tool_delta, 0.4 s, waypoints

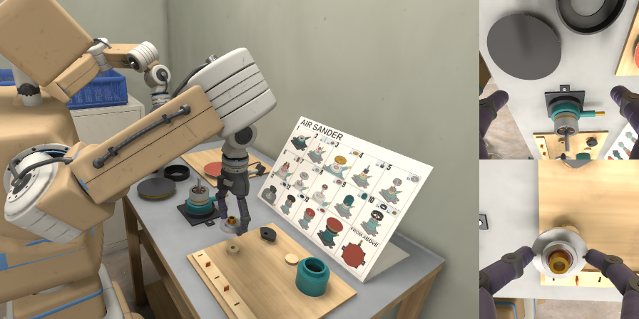R 4 436 600, -1 100 1, 55 1 -83, 51, tips 0 -34 146, 0 34 146. L -209 387 916, 19 94 -28, 83 0 56, 106, tips 0 61 146, 0 -61 147. Base. Camera 524, 2 41 91, 100 -5 0

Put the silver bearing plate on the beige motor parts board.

R499517554499500500485t500512497i500483496 L500500500500500500501t500501500i500500500 B500500500
